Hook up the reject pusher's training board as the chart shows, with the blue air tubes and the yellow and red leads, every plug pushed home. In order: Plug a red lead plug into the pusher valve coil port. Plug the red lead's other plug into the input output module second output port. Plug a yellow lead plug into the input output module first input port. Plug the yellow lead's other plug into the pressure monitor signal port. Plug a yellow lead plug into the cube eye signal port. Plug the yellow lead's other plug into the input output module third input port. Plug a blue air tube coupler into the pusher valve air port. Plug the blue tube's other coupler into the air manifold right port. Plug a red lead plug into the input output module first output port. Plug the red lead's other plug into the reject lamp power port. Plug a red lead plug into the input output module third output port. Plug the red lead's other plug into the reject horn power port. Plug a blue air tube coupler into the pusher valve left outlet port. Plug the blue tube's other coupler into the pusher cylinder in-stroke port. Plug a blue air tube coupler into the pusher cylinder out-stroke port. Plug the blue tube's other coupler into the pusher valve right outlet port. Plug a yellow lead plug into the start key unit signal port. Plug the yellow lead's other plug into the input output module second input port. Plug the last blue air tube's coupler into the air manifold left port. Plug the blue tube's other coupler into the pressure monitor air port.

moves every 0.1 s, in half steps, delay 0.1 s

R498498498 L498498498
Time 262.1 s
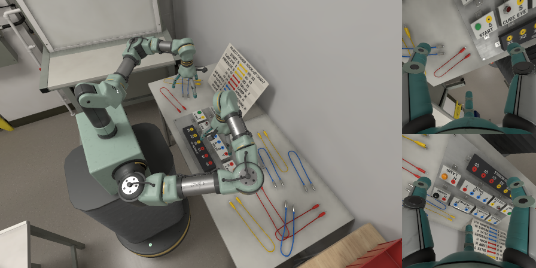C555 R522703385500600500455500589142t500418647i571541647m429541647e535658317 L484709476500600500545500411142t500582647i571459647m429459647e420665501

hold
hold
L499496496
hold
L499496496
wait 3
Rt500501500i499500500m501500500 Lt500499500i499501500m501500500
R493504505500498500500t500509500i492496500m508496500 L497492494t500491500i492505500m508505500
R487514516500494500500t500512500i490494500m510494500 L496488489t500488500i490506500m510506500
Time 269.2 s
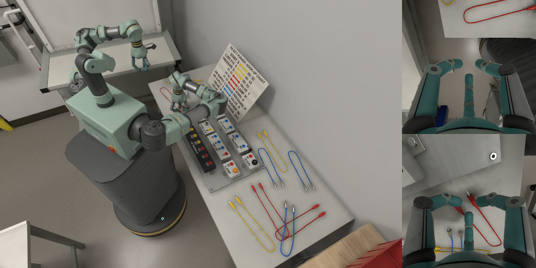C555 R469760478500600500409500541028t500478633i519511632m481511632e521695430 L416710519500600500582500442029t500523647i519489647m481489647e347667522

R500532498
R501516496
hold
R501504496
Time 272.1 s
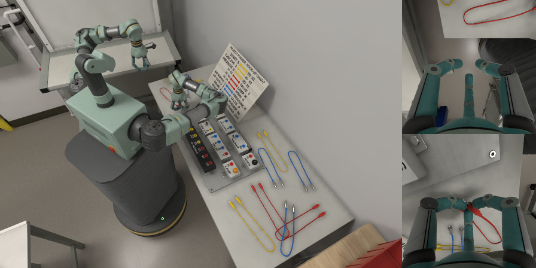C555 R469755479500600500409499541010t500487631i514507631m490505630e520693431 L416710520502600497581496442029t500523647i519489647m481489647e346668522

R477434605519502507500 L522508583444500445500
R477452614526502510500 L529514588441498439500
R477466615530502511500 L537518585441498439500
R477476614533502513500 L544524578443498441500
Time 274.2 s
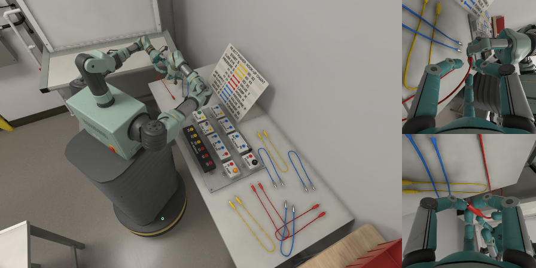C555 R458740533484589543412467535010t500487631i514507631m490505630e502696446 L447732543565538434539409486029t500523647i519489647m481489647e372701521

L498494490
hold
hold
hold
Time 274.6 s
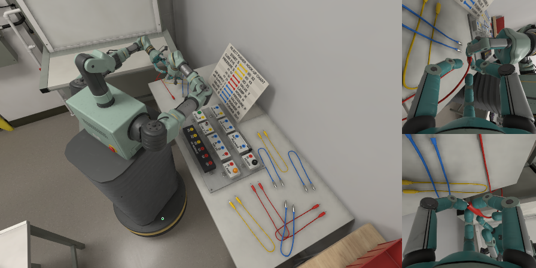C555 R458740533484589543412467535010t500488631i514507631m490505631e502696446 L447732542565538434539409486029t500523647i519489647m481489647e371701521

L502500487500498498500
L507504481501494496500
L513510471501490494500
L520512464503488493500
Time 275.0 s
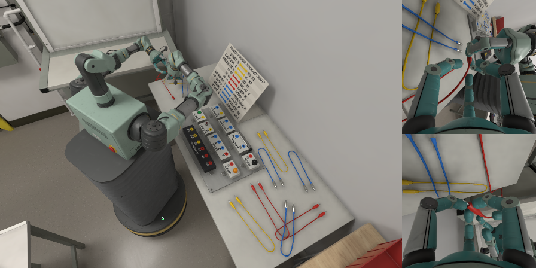C555 R458740533484589543412467535010t500488631i514507631m490505631e502696446 L448732541566538435538409486029t500523647i519489647m481489647e369702521

L524510463
L527510467
L524506476500498498500
L517506481
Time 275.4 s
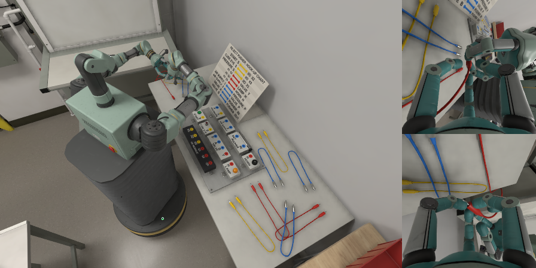C555 R458740533484589543412467535010t500488631i514507631m490505631e502696446 L451735537570537439537408487029t500523647i519489647m481489647e363708519

L510502488
hold
hold
Lt500495500i496502500m504502500
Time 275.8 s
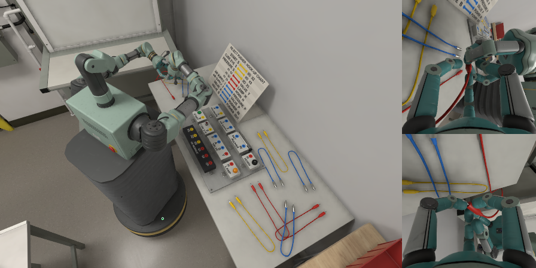C555 R458740533484589543412467535010t500488631i514506631m490506631e502696446 L453736535570536439536408487028t500523647i519489647m481489647e364710519

Lt500490500i492505500m507504500
Rt501503498i489493491 Lt500492497i490506496m510505496
Lt500497500i497502500m502501500
Lt500498500i498501500m502501500
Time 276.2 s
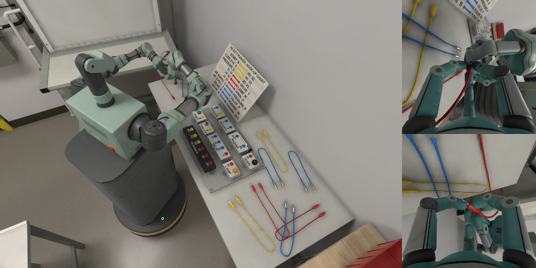C555 R458740533484589543412467535010t500487631i514507631m490506631e502696446 L454736535570536439536408487011t500514645i512493645m489493645e364710519

Lt500491497i490506495m509506496
Lt500487493i484509490m515509491
Lt500487493i484510489m515509490
Lt500486492i482511487m517510488
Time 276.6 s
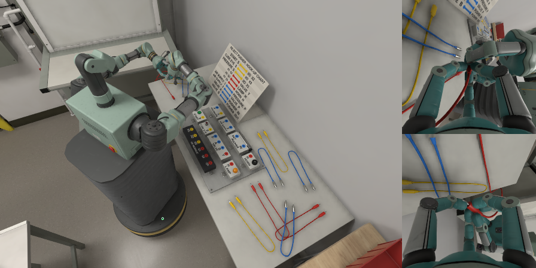C555 R458740533484589543412467535010t500487631i514507631m490506631e502696446 L454736535570536439536408487008t500512645i510494645m490494645e364710519

Lt500483490i479513484m521512485
Li478514484
Lt500482489i478514483m521512484
Li477514483m522513484
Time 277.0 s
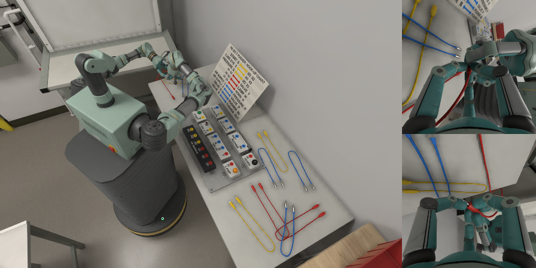C555 R458740533484589543412467535010t500488631i514507631m490506631e502696446 L454736535570536439536408487007t500511645i510494645m491494645e364710519

Li477515482m522513483
Lt500481488i476515481m523513482
hold
Rt500502499i491494493m503501499 Lt500480488i475516480m524514481
Rt500501500i497498498m501501500 Lt500480487i474516479m525514480
Rt500499500i501500500m499500500 Lt500479487m525515480
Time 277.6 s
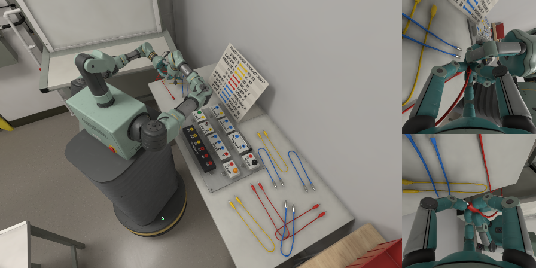C555 R458740533484589543412467535011t500488630i514507631m490506631e502696446 L454736535571536439536408487006t500511645i510494645m491494644e364710519

Rt500498500i501500500m498501500 Li473517478m526515479
Rt500496500i502501500m497502500
Rt500495500i503501499m496503500 Lt500478486i472517477m527516478
Rt500492502i505503500m492505502 Li471517475m527516477
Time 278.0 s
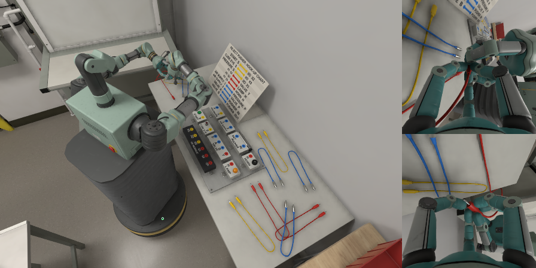C555 R458740533484589543412467535015t500485631i517509632m489506630e502696446 L454736535570536439536408487006t500511645i510494645m491494644e364710519

Rt500494501i504503500m492505502 Lt500477485i471518475
Ri501501501m493504502 Lm528517476
Rt500499500m497502501
R501496496t500500501m500500501 L499496496
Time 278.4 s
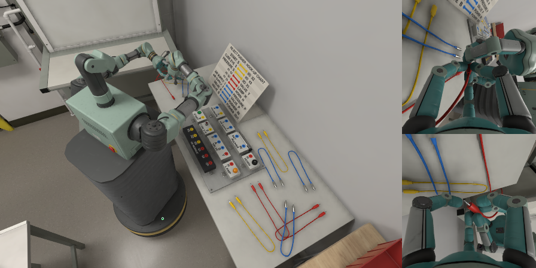C555 R458740533484589543412467535029t500478632i521511632m481511632e502696446 L454736535570536439536408487006t500511645i510494645m491494644e364710519

R507500491t500500501i499500500m501500500 L492492501
R517504481 L485488509
R531502466 L480486516502500502500
R542496448498500500500 L485488517505502503500
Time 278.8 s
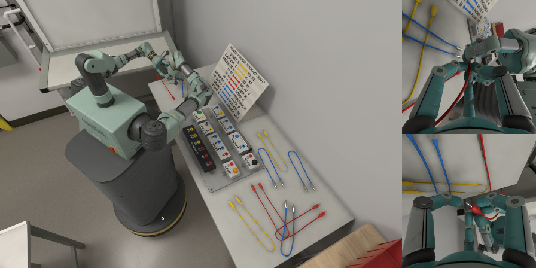C555 R459740532484589543412467535029t500478633i520511632m480512633e503696445 L453735536570536439536408487006t500511645i510495645m492494644e363709519

R546482425489500496500 L504498511516506509500
R547470405481500493500 L529510505529512517500
R542460387472498489500 L552520497545520525500
R540458378463498486500 L566526495554526533500
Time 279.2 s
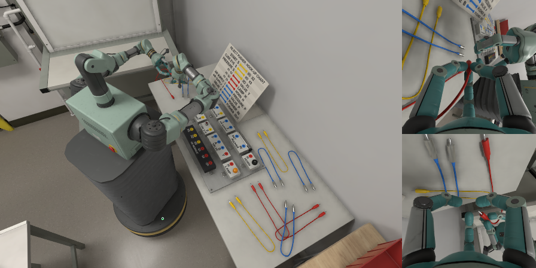C555 R466739522485591539412470536029t500478633i520511632m480512632e512694439 L452736538567543440540410480006t500511645i510495645m492494644e366705520

R534458377459496485500 L572530494559530537500
R529458384459496483500 L572530492557532539500i470517475m527517477
R523464397461496484500 L564528493553530536500
R517468412465498488500 L556522493544528531500
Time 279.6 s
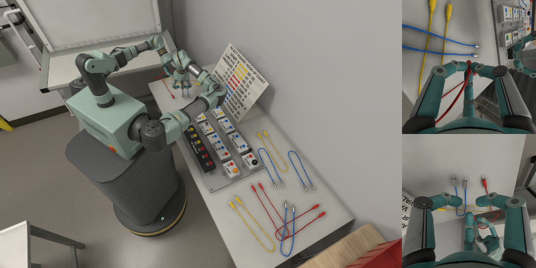C555 R472733502493598520409485540029t500478633i520511632m480512632e519683434 L463742538547572448549430448006t500511645i510495645m492494644e383696521

R513476433472498491500 L542516495535522525500
R508482450481500493500 L532512495526516520500
R503488469487500494500 L517506495516510511500
R501492484493500497500 L509502494
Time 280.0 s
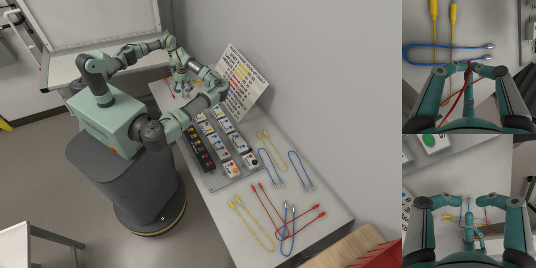C555 R475729489499600503408497540029t500478633i520511632m480512632e520675433 L471746538528588461550452428006t500511645i510495645m492494644e398689518

L501500494502502502500
hold
hold
hold
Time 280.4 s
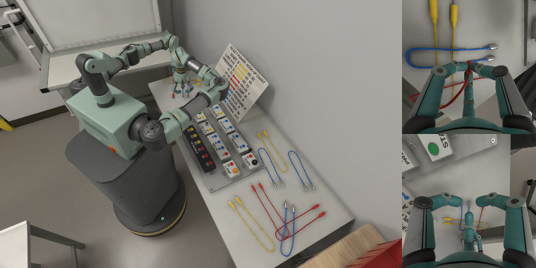C555 R475728487500600500408500540029t500478633i520511632m480512632e520674433 L472747538524590463549456425006t500511645i510495645m492494644e401689516

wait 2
R497498496 L497496496
R496498499 Lt501477485i470516475m526518477
hold
R498498498
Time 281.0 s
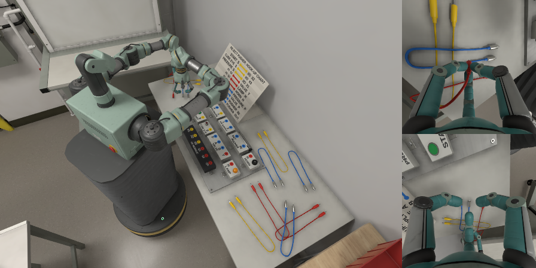C555 R475728487500600500408500540029t500478633i520511632m480512632e520674433 L472747538524590463549456425006t500511645i510494645m491494644e401689516

hold
hold
R496490503500498500500 L493496497
R490484510500496500500 L490496502502498502500
R478480526500488500500 L481494509502494502500
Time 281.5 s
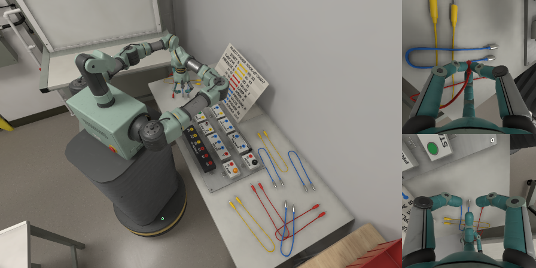C555 R475728488500600500408500540029t500478633i520511632m480512632e520674433 L472747538524590463549456425006t500511645i510494645m491494644e401688516

R467484544500478500500 L474490517503488504500
R452490565500466500500 L464488526503480504500
R443496581500456500500 L459484533505474503500
R434504590500448500500 L454484538505470505500
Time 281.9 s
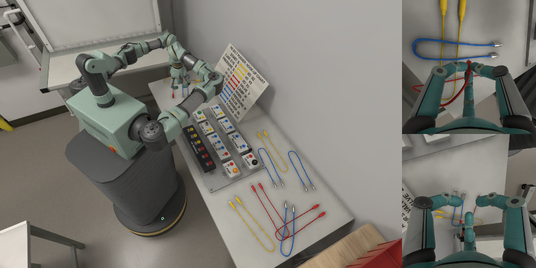C555 R469726496500600500404500527029t500478633i520511632m480512632e514671439 L468746542525591466555458428006t500511645i510494645m491494644e398688518

R433506593502444500500 L452484539505470505500
R438508586502448500500 L457484534505472505500
R448508574504454499500 L462486529505474503500
R459508556502464500500 L471488521504480501500
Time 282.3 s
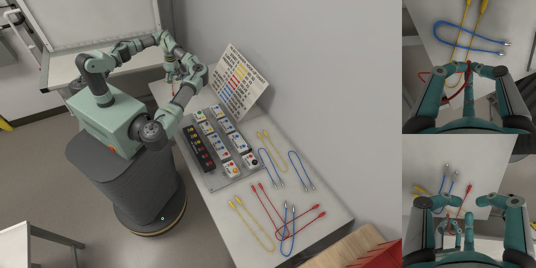C555 R458727511500600499400500497029t500478633i520511632m480512632e498669450 L460744549528592473568461438006t500511645i510494645m491494644e389687521

R470504540502472500500 L478490516504484501500
R482502523502482500500
L494494501
L498496498500498500500
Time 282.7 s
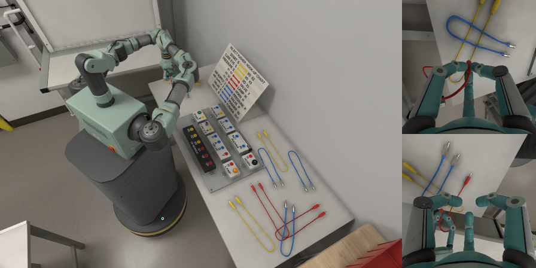C555 R453728518500600500402500481029t500478633i520511632m480512632e487669455 L457743553530593477573463443006t500511645i510494645m491494644e383686522

hold
hold
hold
hold
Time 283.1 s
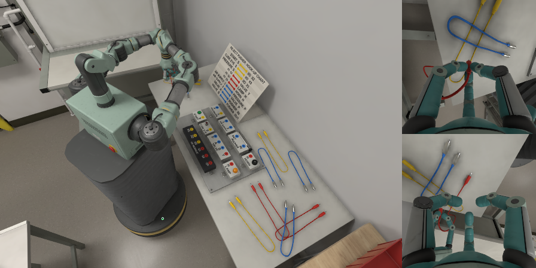C555 R453728519500600500402500481029t500478633i520511632m480512632e486669456 L457743553530593477574463444006t500511645i510494645m491494644e383686522

hold
hold
L501496496
hold
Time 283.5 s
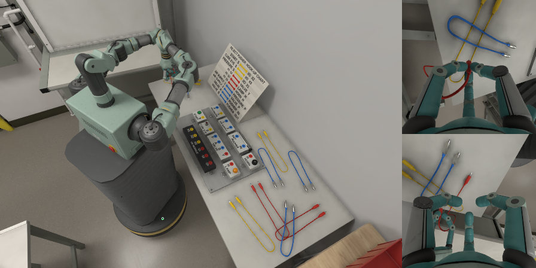C555 R453728519500600500402500481029t500478633i520511632m480512632e486669456 L457743553530593477574463444006t500511645i510494645m491494644e383686522

R501496496
hold
hold
R501510494
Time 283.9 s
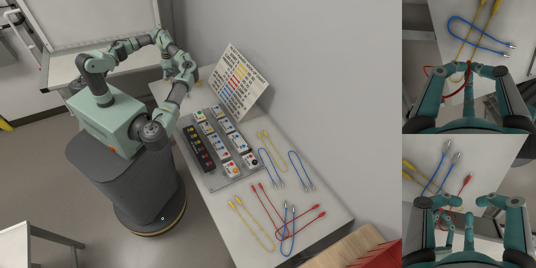C555 R453728519500600500402500481029t500478633i520511632m480512632e486669456 L457743553530593477574463444006t500511645i510494645m491494644e383686522

R501526492500502500500
R502558489
R502582487500504500500
R504604487500504500500
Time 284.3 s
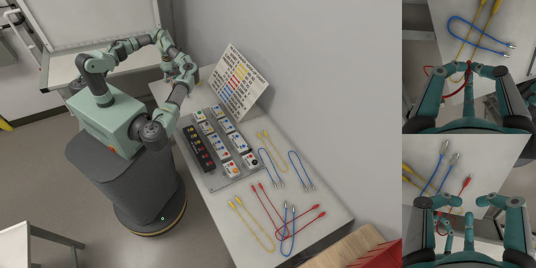C555 R454734518500600500402500481029t500478633i520511632m480512632e487671456 L457743553530593477574463444006t500511645i510494645m491494644e383686522

R504614487500504500500
R502610489
R502600489
R501582492
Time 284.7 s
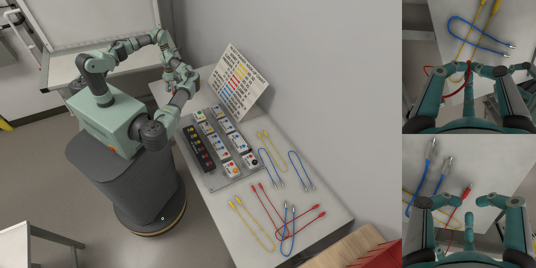C555 R454753516500600499401500484029t500478633i520511632m480512632e488683455 L457743553530593477574463444006t500511645i510494645m491494644e383686522

R501566494
R499546496
R500532498
hold
